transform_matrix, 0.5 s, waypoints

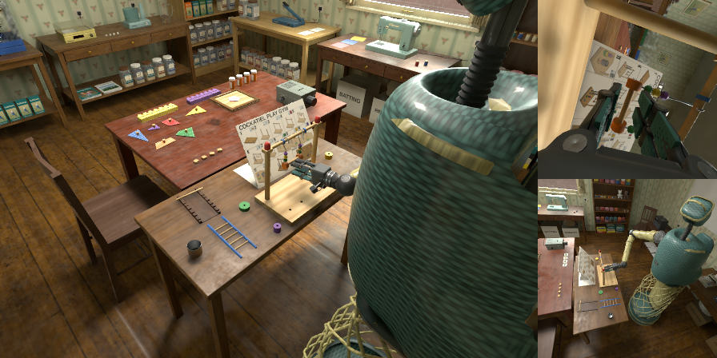R 637 -272 152, 99 10 -11, 10 6 99, 30. Base. Camera -87 604 977, 56 -55 -62, -70 -72 0
matrix: -0.107 0.105 0.989 0.637 0.993 0.059 0.101 -0.272 -0.048 0.993 -0.110 0.152; gripper: 0.030
base: 0.000 0.000 0.000

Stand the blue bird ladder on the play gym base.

matrix: -0.391 0.292 0.873 0.618 0.912 0.255 0.323 -0.216 -0.128 0.922 -0.365 0.148
